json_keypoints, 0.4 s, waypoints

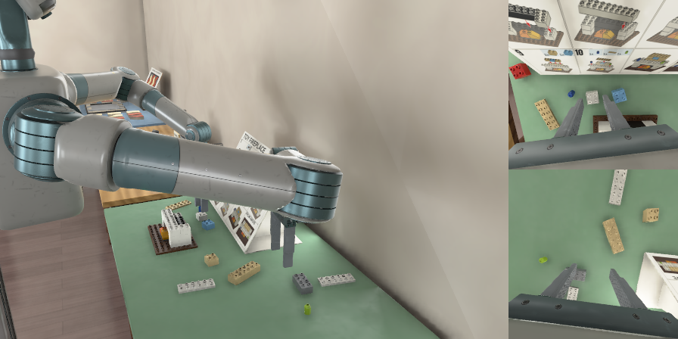R 584 -168 79, 0 0 -100, 22 98 0, 79. L 548 279 53, 0 0 -100, -3 -100 0, 47. Base. Camera 19 -996 675, 47 81 -34, 86 -50 0
{"right": {"points": [584.5, -168.6, 199.3, 573.2, -216.6, 79.2, 594.7, -119.5, 79.5]}, "left": {"points": [548.2, 279.1, 172.7, 547.2, 245.4, 52.7, 549.5, 312.7, 52.7]}, "base": [0.0, 0.0, 0.000]}

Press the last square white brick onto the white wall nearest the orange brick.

{"right": {"points": [613.0, -227.4, 176.2, 601.6, -276.2, 56.3, 624.2, -179.4, 56.0]}, "left": {"points": [548.3, 279.0, 172.8, 547.2, 245.3, 52.8, 549.5, 312.6, 52.8]}}
